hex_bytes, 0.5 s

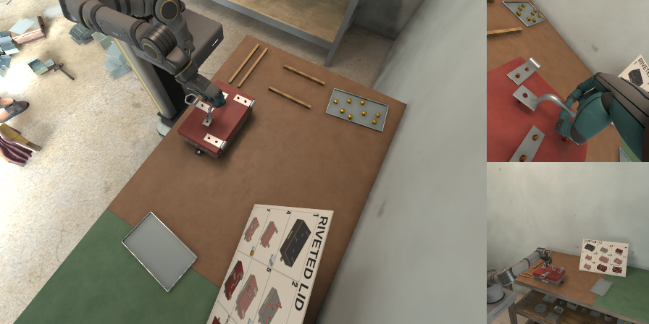R -91 577 398, 8 100 -5, 85 -9 -51, 0, tips 14 28 90, 16 45 92, 5 38 53. Base. Camera 702, -1 94 35, 100 1 0

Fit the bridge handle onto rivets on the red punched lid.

7F37F68DE7E87D98F3FFF800800800800800800800800800800800800
